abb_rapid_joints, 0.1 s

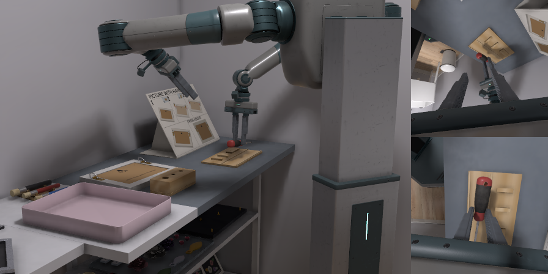R joints 86 5 -122 85 92 -54 -45, 560 50 84, -5 8 -100, 82 57 0, 27. L joints 71 72 -79 111 -62 61 -61, 518 284 296, 1 -67 -75, 100 1 0, 56. Torso joints 876. Base. Camera -1403 1070 580, 89 -40 -21, -40 -91 0
T_ROB_R: MoveAbsJ [85.9,5.0,-121.5,85.3,92.4,-54.0,-45.0], vmax, fine, tool0;
T_ROB_R: g_MoveTo 27.0;
T_ROB_L: MoveAbsJ [70.6,71.7,-78.5,110.6,-62.4,61.3,-61.5], vmax, fine, tool0;
T_ROB_L: g_MoveTo 56.4;
Set_torso [875.7];
Set_base [0.0,0.0,0.0];

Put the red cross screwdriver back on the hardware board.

T_ROB_R: MoveAbsJ [85.6,3.1,-124.3,84.4,88.6,-55.0,-45.6], vmax, fine, tool0;
T_ROB_R: g_MoveTo 0.0;
T_ROB_L: MoveAbsJ [70.7,71.6,-78.5,110.5,-62.4,61.4,-61.4], vmax, fine, tool0;
Set_base [0.1,-0.1,0.0];
